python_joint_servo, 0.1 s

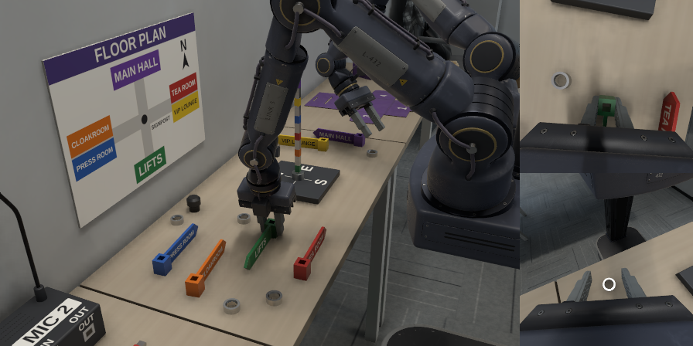R joints 15 51 -9 89 -9 78 9, 346 -296 829, -66 24 -71, 35 94 0, 52. L joints 4 49 -8 108 5 21 80, 436 188 768, 2 -26 -97, -100 -8 0, 25. Torso joints 517. Base. Camera 17 1063 1381, 41 -80 -44, -90 -44 -4
right.servo_j([0.258, 0.888, -0.164, 1.560, -0.154, 1.368, 0.161])
right.gripper.move(0.052)
left.servo_j([0.073, 0.852, -0.148, 1.891, 0.086, 0.366, 1.402])
left.gripper.move(0.025)
torso.move(0.517)
base.move(0.000, 0.000, 0.000)

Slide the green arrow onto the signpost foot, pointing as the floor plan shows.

left.servo_j([0.032, 0.770, -0.168, 1.911, 0.083, 0.435, 1.417])
left.gripper.move(0.000)
